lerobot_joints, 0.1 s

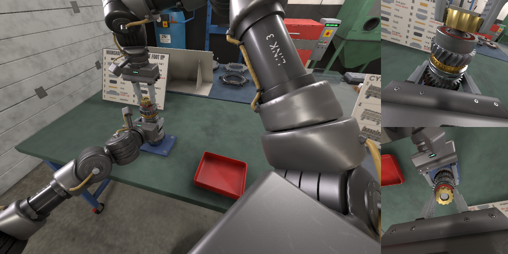R joints 135 16 -138 84 -63 46 -154, 581 -241 234, 0 -1 -100, 82 57 -1, 40. L joints 66 -2 -78 89 -10 -44 -110, 585 -246 133, 62 -74 -26, -77 -64 0, 72. Torso joints 636. Head -40 41. Camera 114 -55 520, 57 -48 -66, -64 -77 0
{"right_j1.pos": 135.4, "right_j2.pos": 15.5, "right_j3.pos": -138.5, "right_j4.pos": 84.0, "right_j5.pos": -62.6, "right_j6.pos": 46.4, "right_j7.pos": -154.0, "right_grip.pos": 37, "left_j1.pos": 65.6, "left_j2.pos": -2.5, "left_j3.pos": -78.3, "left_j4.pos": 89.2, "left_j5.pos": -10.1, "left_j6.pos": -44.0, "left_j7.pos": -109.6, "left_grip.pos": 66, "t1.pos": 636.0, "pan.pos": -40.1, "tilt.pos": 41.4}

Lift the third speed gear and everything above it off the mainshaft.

{"right_j1.pos": 135.4, "right_j2.pos": 16.0, "right_j3.pos": -138.0, "right_j4.pos": 84.5, "right_j5.pos": -62.2, "right_j6.pos": 45.8, "right_j7.pos": -153.5, "right_grip.pos": 60, "left_j1.pos": 65.6, "left_j2.pos": -2.4, "left_j3.pos": -78.2, "left_j4.pos": 89.1, "left_j5.pos": -10.1, "left_j6.pos": -43.9, "left_j7.pos": -109.6, "left_grip.pos": 57, "t1.pos": 636.0, "pan.pos": -40.0, "tilt.pos": 41.4}
